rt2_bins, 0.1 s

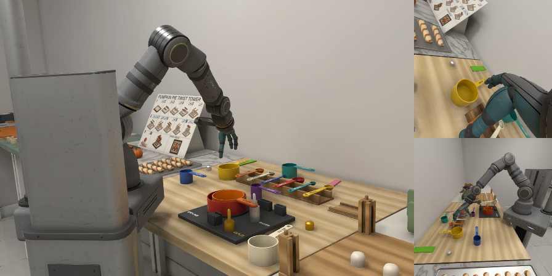R 455 -260 112, 8 6 -100, 96 -29 6, 81, tips 13 -17 100, 18 95 101, 3 95 102. Base. Camera -988 -428 444, 97 16 -19, 15 -99 -6

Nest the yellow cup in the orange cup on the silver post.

0 132 128 127 127 129 112 0 128 128 128 128 127 128 128 128 128 128 128 128
